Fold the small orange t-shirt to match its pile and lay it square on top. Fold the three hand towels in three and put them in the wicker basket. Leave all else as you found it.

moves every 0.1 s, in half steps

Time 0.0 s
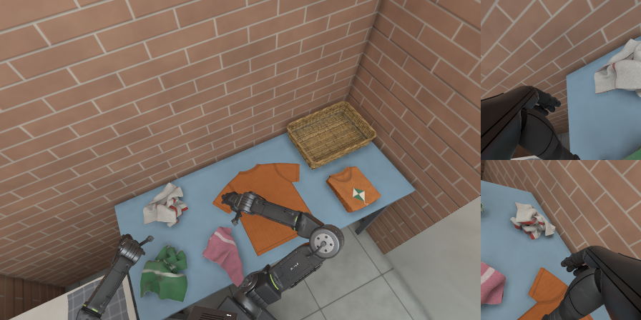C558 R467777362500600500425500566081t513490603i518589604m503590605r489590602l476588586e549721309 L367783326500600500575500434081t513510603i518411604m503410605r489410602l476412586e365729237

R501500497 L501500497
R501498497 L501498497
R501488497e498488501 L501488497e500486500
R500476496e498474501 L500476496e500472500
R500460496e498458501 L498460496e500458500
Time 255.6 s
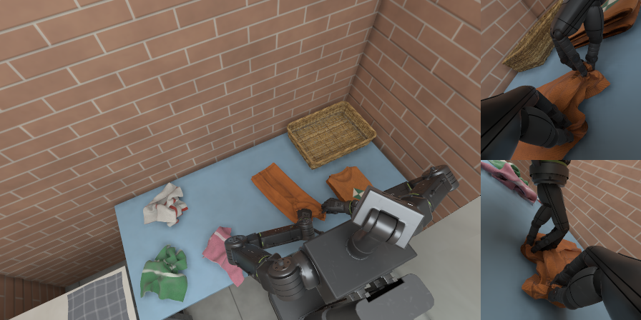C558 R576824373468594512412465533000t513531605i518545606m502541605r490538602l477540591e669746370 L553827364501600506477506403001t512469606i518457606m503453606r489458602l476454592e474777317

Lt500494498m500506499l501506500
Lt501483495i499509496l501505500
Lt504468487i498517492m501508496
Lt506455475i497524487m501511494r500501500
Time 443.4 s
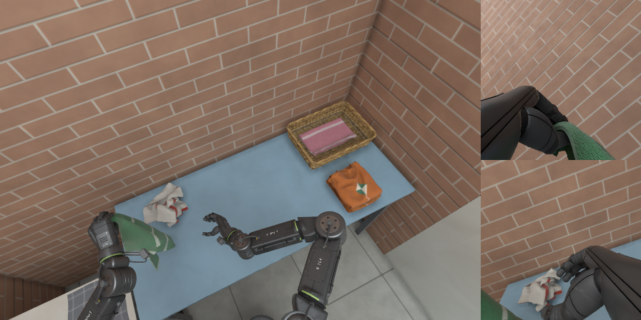C558 R444759337413550502502500600044t512511605i517567606m503568605r489568602l476570592e554723318 L385689323464557574526582449000t512471605i518460605m506458607r490462602l476460592e371718221

hold
hold
hold
hold
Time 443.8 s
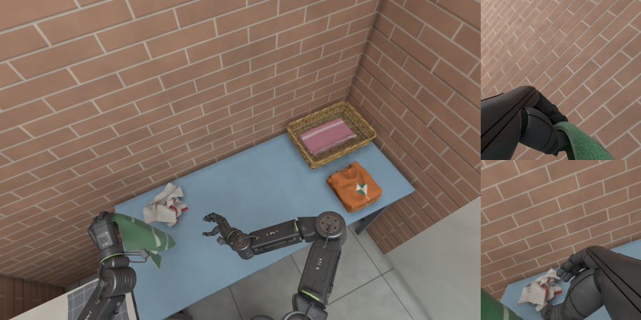C558 R444759337413550502502500600044t512511605i517567606m503568605r489568602l476570592e554723318 L385689323464557574526582449000t512471605i518460605m506458607r490462602l476460592e371718221

hold
hold
hold
hold
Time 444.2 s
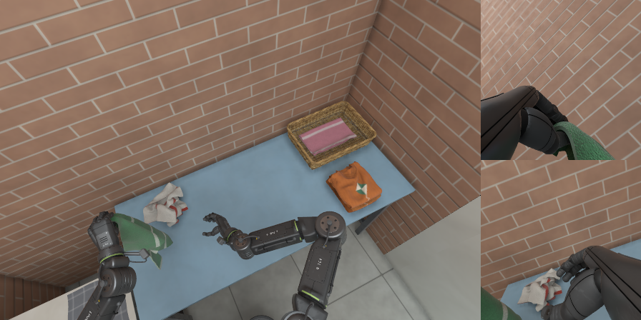C558 R444759337413550502502500600044t512511605i517567606m503568605r489568602l476570592e554723318 L385689323464557574526582449000t512471605i518460605m506458607r490462602l476460592e371718221

hold
hold
hold
hold
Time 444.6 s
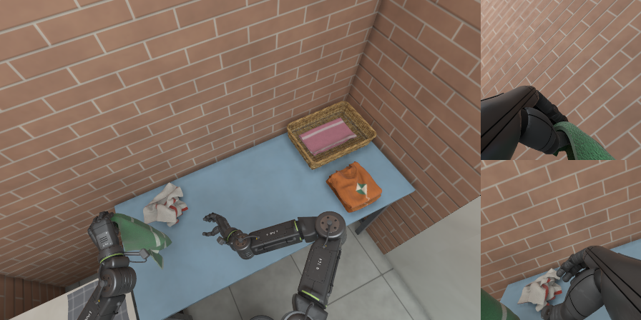C558 R444759337413550502502500600044t512511605i517567606m503568605r489568602l476570592e554723318 L385689323464557574526582449000t512471605i518460605m506458607r490462602l476460592e371718221

hold
hold
hold
hold
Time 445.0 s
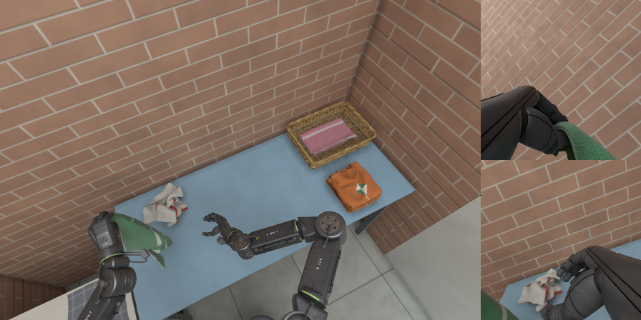C558 R444759337413550502502500600044t512511605i517567606m503568605r489568602l476570592e554723318 L385689323464557574526582449000t512471605i518460605m506458607r490462602l476460592e371718221

hold
hold
hold
hold
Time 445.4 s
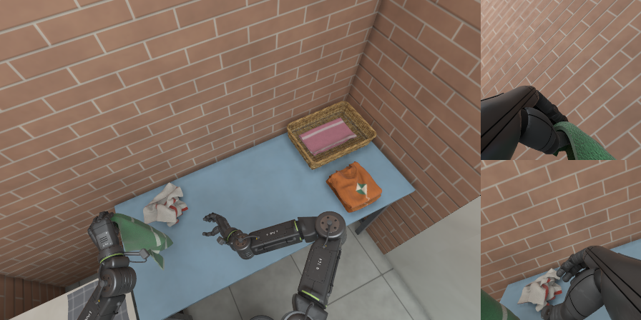C558 R444759337413550502502500600044t512511605i517567606m503568605r489568602l476570592e554723318 L385689323464557574526582449000t512471605i518460605m506458607r490462602l476460592e371718221

hold
hold
hold
hold
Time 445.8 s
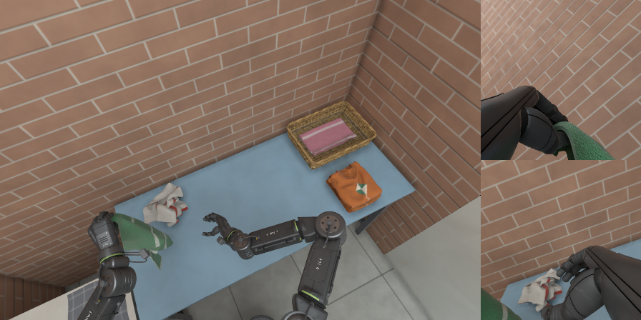C558 R444759337413550502502500600044t512511605i517567606m503568605r489568602l476570592e554723318 L385689323464557574526582449000t512471605i518460605m506458607r490462602l476460592e371718221

hold
hold
hold
hold
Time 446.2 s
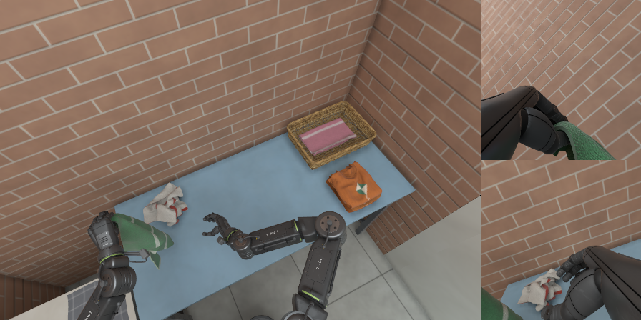C558 R444759337413550502502500600044t512511605i517567606m503568605r489568602l476570592e554723318 L385689323464557574526582449000t512471605i518460605m506458607r490462602l476460592e371718221

hold
hold
hold
hold
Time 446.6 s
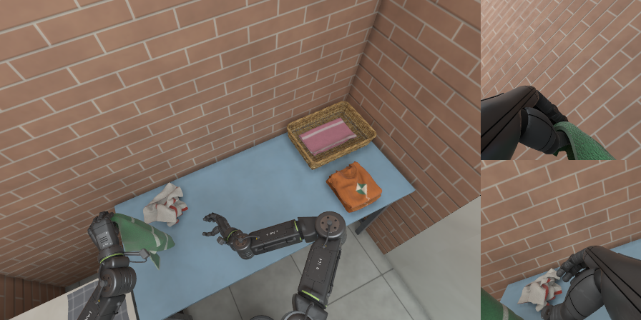C558 R444759337413550502502500600044t512511605i517567606m503568605r489568602l476570592e554723318 L385689323464557574526582449000t512471605i518460605m506458607r490462602l476460592e371718221

hold
hold
hold
hold
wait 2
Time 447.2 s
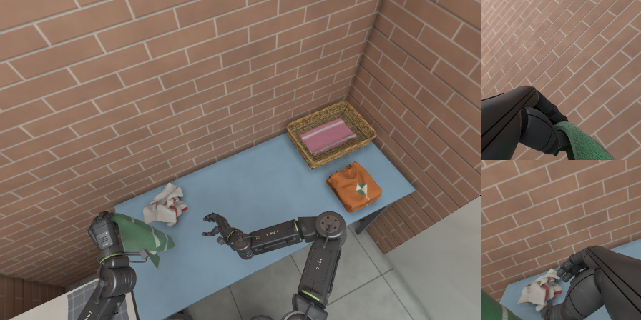C558 R444759337413550502502500600044t512511605i517567606m503568605r489568602l476570592e554723318 L385689323464557574526582449000t512471605i518460605m506458607r490462602l476460592e371718221

hold
hold
hold
hold
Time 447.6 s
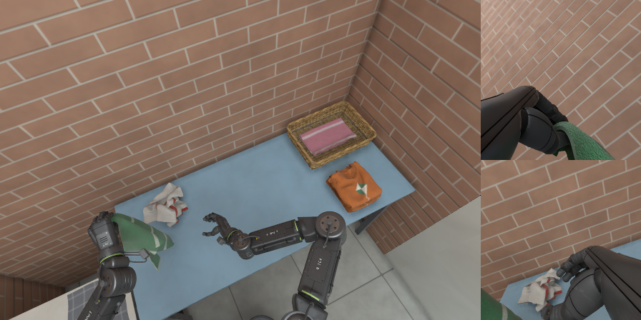C558 R444759337413550502502500600044t512511605i517567606m503568605r489568602l476570592e554723318 L385689323464557574526582449000t512471605i518460605m506458607r490462602l476460592e371718221

hold
hold
hold
hold
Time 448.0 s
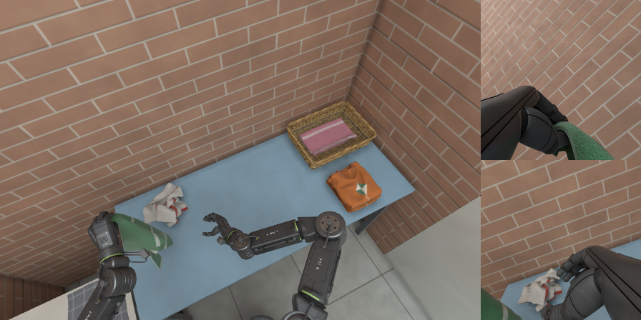C558 R444759337413550502502500600044t512511605i517567606m503568605r489568602l476570592e554723318 L385689323464557574526582449000t512471605i518460605m506458607r490462602l476460592e371718221

hold
hold
hold
hold
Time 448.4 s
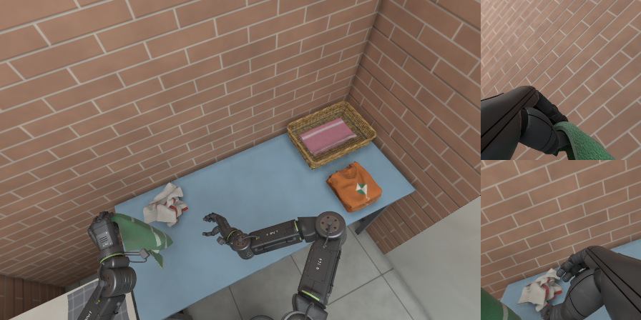C558 R444759337413550502502500600044t512511605i517567606m503568605r489568602l476570592e554723318 L385689323464557574526582449000t512471605i518460605m506458607r490462602l476460592e371718221

hold
hold
hold
hold
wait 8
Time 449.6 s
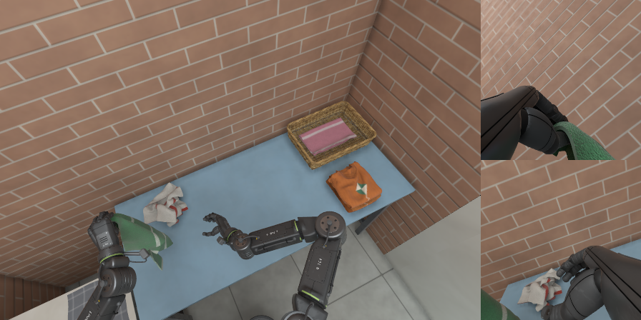C558 R444759337413550502502500600044t512511605i517567606m503568605r489568602l476570592e554723318 L385689323464557574526582449000t512471605i518460605m506458607r490462602l476460592e371718221

hold
hold
hold
B500497499
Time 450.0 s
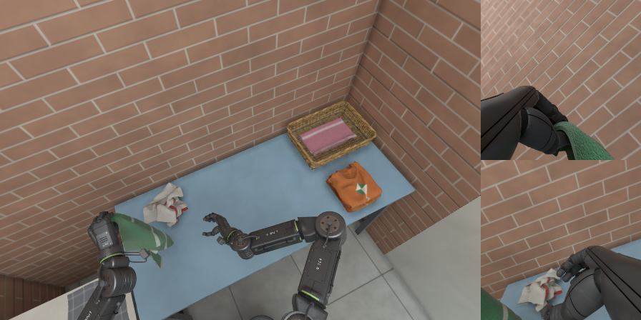C558 R444759337413550502502500600044t512511605i517567606m503568605r489568602l476570592e554723318 L385689323464557574526582449000t512471605i518460605m506458607r490462602l476460592e371718221

B502491497
L504502498 B503483494
B505474491
B506466489
